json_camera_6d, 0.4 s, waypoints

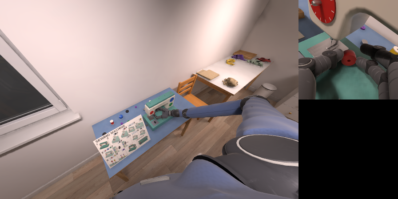R 61 154 1112, -81 9 59, 28 -81 51, 27, tips 0 -20 177, 15 32 178, -15 26 180. Base. Head -20 45. Camera 1745, 0 -70 -71
{"arm": {"position": [0.061, 0.154, 1.112], "rotation": [-0.521, -0.575, -0.631, 0.283, -0.814, 0.507], "gripper": 0.027, "thumb": [0.000, -0.020, 0.177], "index": [0.015, 0.032, 0.178], "middle": [-0.015, 0.026, 0.180]}, "base": [0.000, 0.000, 0.000], "head": [-0.349, 0.784]}

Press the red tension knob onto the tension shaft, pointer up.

{"arm": {"position": [0.069, 0.153, 1.105], "rotation": [-0.521, -0.575, -0.631, 0.283, -0.814, 0.508], "gripper": 0.012, "thumb": [0.000, -0.015, 0.175], "index": [0.015, 0.032, 0.178], "middle": [-0.015, 0.020, 0.178]}, "base": [0.000, 0.000, 0.000], "head": [-0.349, 0.784]}
